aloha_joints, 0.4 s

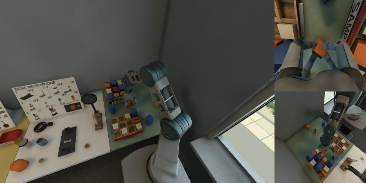R joints 37 -60 36 101 0 43 59, 565 57 62, 0 0 -100, 81 -59 0, 35, tips 0 -28 156, 22 0 155, 0 27 157, -25 0 156. Torso joints 586. Base. Camera 18 141 779, 67 -19 -72, -27 -96 0
[0.651, -1.053, 0.626, 1.766, 0.003, 0.745, 1.030, 0.22, 0.000, -0.028, 0.156, 0.022, 0.000, 0.155, 0.000, 0.027, 0.157, -0.025, 0.000, 0.156, 0.586, 0.000, 0.000, 0.000]

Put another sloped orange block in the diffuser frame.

[0.644, -1.045, 0.547, 1.762, 0.003, 0.828, 1.028, 0.13, 0.000, -0.022, 0.154, 0.018, 0.000, 0.153, 0.000, 0.015, 0.152, -0.017, 0.000, 0.153, 0.586, 0.000, 0.000, 0.000]
